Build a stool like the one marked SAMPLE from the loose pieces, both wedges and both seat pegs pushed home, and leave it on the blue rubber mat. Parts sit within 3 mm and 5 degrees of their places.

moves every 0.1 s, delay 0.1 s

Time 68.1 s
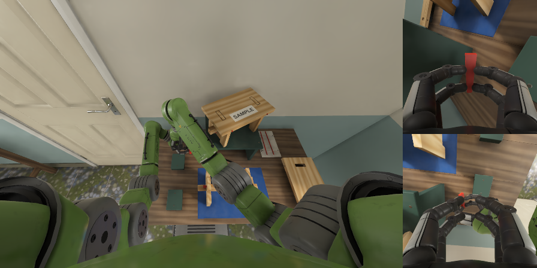C556 R481650337500600500401500485019t519483647i518518647m482517646r482483646e528608280 L487683348578561489441567454010t518513630i518487630m482489630r482512630e450635279

L496494485472484483500
L497493484473484482500
L498493482473484482500r500492495
L498493482473483483500
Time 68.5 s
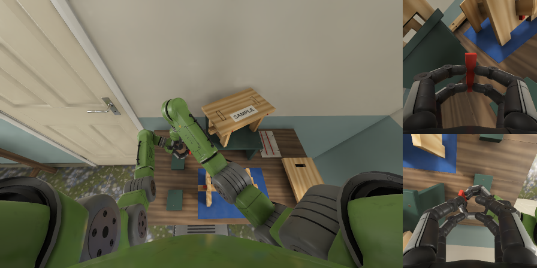C556 R481650337500600500401500485019t519483647i518518647m482517646r482483646e528608279 L487680342592538489468555423010t518514630i518487630m482489630r482512631e448635277

L498493483473483483500
L499494482473484483500
L499493483474484483500
L499494484476485484500
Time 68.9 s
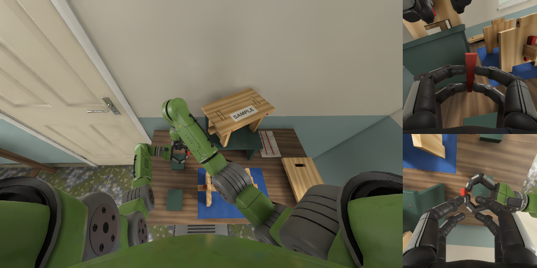C556 R481650337500600500401500485019t519483647i518518647m482517646r482483646e528609279 L486676335599511504502520402010t518514630i518487630m482489630r482512631e448637267

L500495488482489488500
L501497492489493492500
L501498496495496496500
hold
